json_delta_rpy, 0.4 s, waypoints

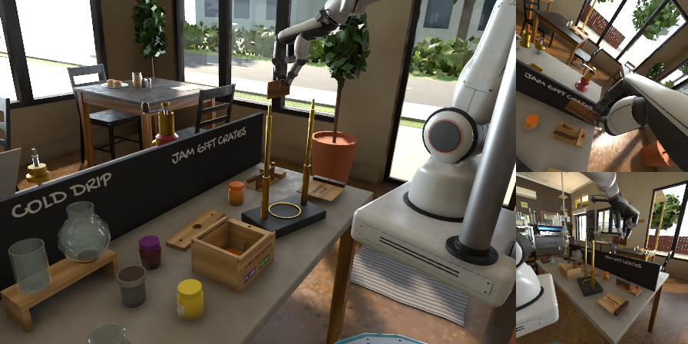R 569 8 1146, 17 2 -98, 98 13 18, 0, tips 21 57 176, 33 76 178, 9 77 177, -14 61 80, -31 59 72. Base. Camera -212 884 1322, 66 -65 -38, -69 -72 4

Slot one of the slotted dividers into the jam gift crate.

{"arm": {"position": {"x": -26.8, "y": 105.8, "z": 88.4}, "rotation": {"roll": -0.5, "pitch": 4.8, "yaw": -5.9}, "thumb": {"thumb_x": 3.1, "thumb_y": 23.5, "thumb_z": -9.7}, "index": {"index_x": -2.8, "index_y": -12.7, "index_z": -5.0}, "middle": {"middle_x": -1.3, "middle_y": -10.2, "middle_z": -4.7}, "ring": {"ring_x": -0.2, "ring_y": 0.4, "ring_z": -0.3}, "little": {"little_x": 0.7, "little_y": -0.4, "little_z": 0.5}}}
